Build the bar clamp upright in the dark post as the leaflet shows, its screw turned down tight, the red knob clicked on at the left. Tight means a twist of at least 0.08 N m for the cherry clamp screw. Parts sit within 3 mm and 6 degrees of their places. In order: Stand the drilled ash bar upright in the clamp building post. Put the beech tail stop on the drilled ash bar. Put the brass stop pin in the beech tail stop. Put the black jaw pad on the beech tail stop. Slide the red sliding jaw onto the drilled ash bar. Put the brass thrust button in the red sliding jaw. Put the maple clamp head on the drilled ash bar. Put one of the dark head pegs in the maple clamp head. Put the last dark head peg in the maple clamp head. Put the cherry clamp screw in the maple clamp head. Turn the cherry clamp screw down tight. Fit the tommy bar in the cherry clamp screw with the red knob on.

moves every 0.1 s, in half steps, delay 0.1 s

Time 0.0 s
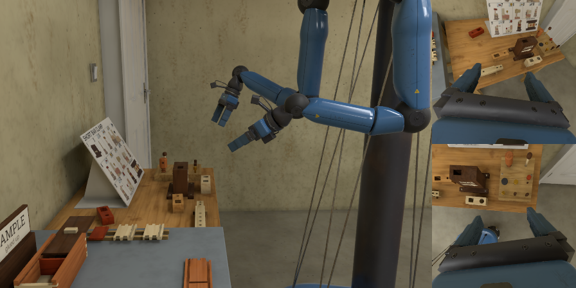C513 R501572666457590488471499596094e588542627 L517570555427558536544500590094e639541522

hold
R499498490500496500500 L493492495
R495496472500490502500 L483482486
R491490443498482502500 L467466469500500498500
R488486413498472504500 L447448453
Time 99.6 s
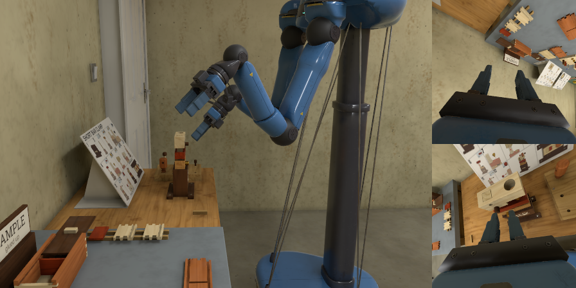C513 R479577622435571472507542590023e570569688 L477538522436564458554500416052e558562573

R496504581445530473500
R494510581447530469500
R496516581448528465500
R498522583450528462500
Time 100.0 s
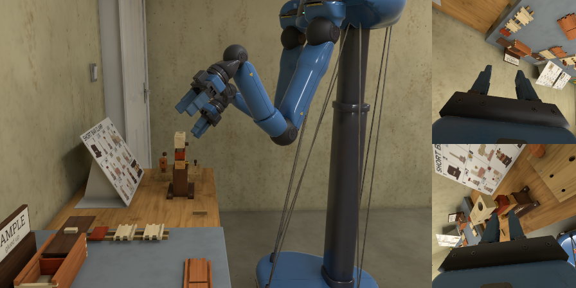C513 R478579640444570456538569562023e576571698 L477538522436564458554499416052e558562573

R498528583454530460500
R496534583458528456500
R496540581459528452500
R498546581461528449500
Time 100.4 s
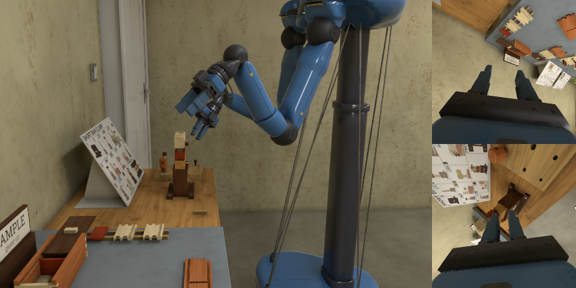C513 R477587658457570443572565525023e577571702 L477538522436564458554499416052e558562573

R498552583465528449505
R498556583471528446500
R498560583473528444500
R499564578477526446500
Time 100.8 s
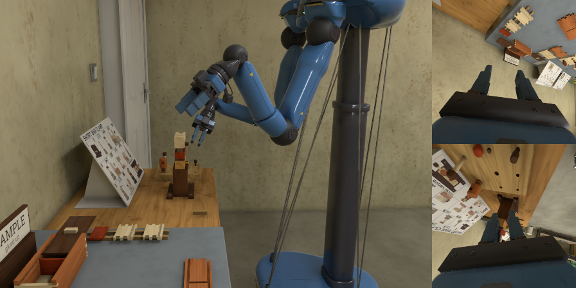C513 R477597674470569434593538498027e574571704 L477538522436564458554499416052e558562573

R499562570483522449500
R499546554488516461500
R499530534494510474500
R501516516499506488500
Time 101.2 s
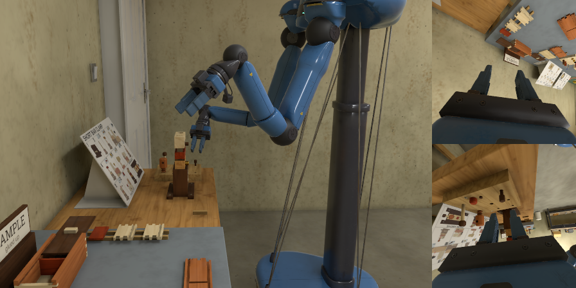C513 R476610689484568428598501480028e563568709 L477538522436564458554499416052e558562573

hold
R500498500502500500500
hold
R500502498
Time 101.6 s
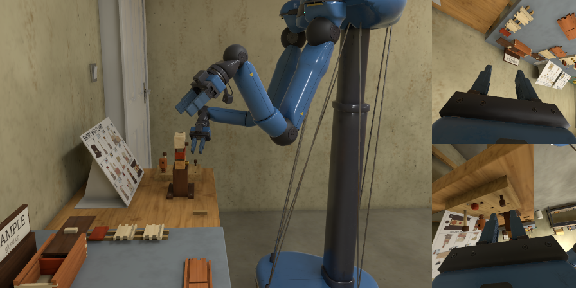C513 R476610689484569429598500479028e562568710 L477538522436564458554499416052e558562573

R499512490
R496522482
R496530478
R496532478
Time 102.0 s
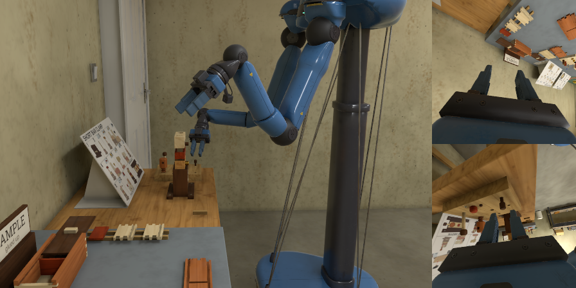C513 R476615686485569429598500479028e562568709 L477538522436564458554499416052e558562573

R496524482
R497514490
R500506496
hold
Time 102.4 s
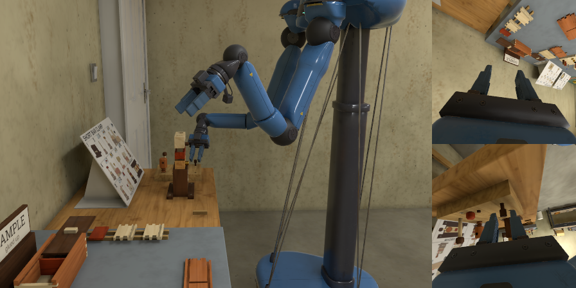C513 R475619683484569429598500479028e562568708 L477538522436564458554499416052e558562573

hold
R500500500500500500472
hold
hold
hold
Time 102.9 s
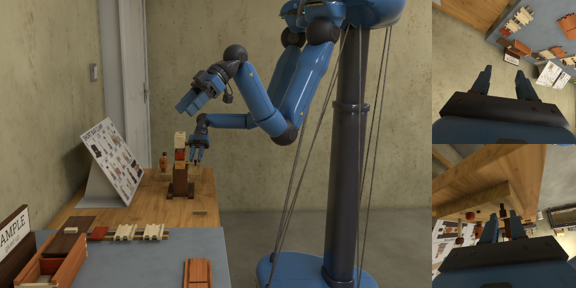C513 R475619683484569429598500479020e562568708 L477538522436564458554499416052e558562573

hold
hold
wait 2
R500492500
R500484500
